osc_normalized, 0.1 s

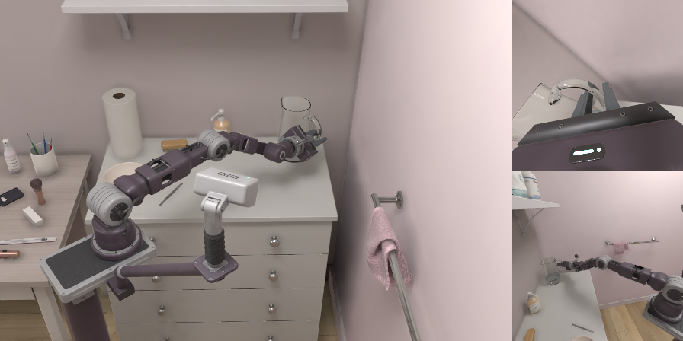R 907 74 122, 94 20 -26, 3 -84 -54, 24. Camera -251 -1019 1211, 49 61 -62, 78 -62 1

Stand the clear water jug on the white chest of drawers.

[0.001, 0.003, -0.006, 0.000, 0.000, 0.000, 1.00]
